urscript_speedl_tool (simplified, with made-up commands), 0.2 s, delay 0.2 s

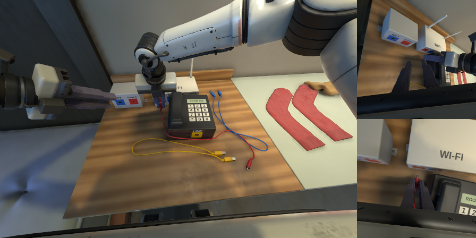R -77 370 394, -3 96 29, 100 0 10, 11. L -229 270 306, 50 64 58, 68 -71 20, 29. Base. Head -4 50. Camera 422, 0 76 64, 100 0 0

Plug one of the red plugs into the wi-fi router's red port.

right: speedl(in_tool([0.021, 0.001, 0.011, 0.00, 0.00, 0.00]), a=5)
right: rq_move(255)
left: speedl(in_tool([0.000, 0.000, 0.000, 0.00, 0.00, 0.00]), a=5)
left: rq_move(198)
set_base([0.000, 0.000, 0.00])
set_head([0.00, 0.00])
